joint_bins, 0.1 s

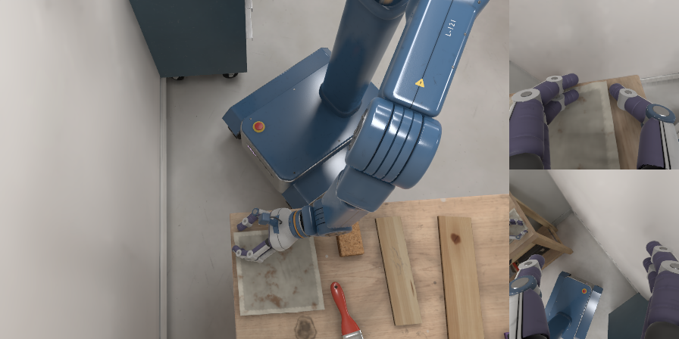R joints 167 32 126 -17 -13 69, 536 -232 1123, 48 33 -81, 40 -91 -14, 126, tips 0 -75 146, 12 74 147, -12 74 147. L joints 93 29 91 121 -51 -104, 569 301 778, 69 -40 -61, -61 -76 -20, 39, tips 0 29 145, 12 -28 146, -12 -28 146. Torso joints 795. Camera 637 442 1721, -19 -26 -95, -81 59 0

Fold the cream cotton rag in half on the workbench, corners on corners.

127 126 127 134 128 123 255 128 128 128 128 128 128 128 128 128 126 127 126 128 128 130 81 128 128 128 128 128 128 128 128 128 128
